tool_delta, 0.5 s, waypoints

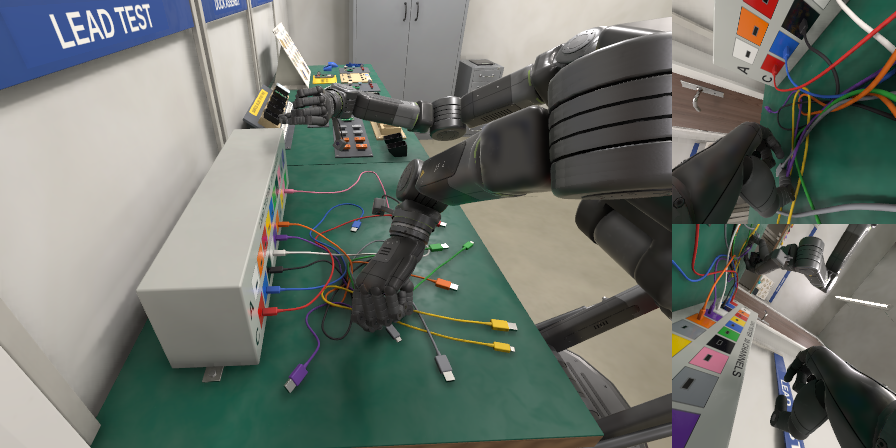R -113 224 701, -88 -2 -47, 46 -22 -86, 10, tips 17 29 107, 17 65 108, 6 44 74, -10 40 66, -21 40 60. L 72 431 350, 18 89 -41, 84 7 53, 8, tips 16 -31 106, 18 -63 107, 6 -44 75, -10 -40 66, -21 -39 60. Base. Camera 431, -1 56 83, 100 2 0

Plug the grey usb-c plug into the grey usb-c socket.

R500499500500500500501t500500500i500500500m500500499r500500499l500500500 L503500498499501500493t501495500i500506500m500501500r500499500l500500500 B500499500
